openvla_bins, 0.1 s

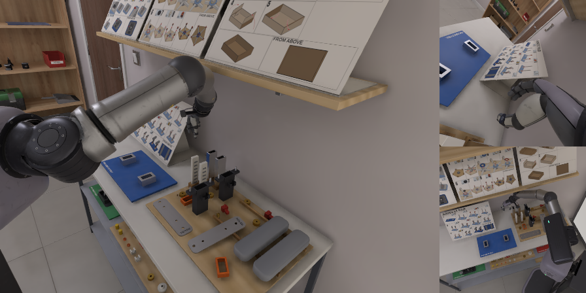R -106 -54 1013, -6 88 46, -42 -44 79, 38, tips 13 15 104, 20 66 105, 5 66 105, -8 34 55. Base. Camera 655, 5 -88 -47

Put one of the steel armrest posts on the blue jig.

138 135 128 129 120 125 117 128 120 129 129 132 128 128 131 129 128 128 129 128 128 128
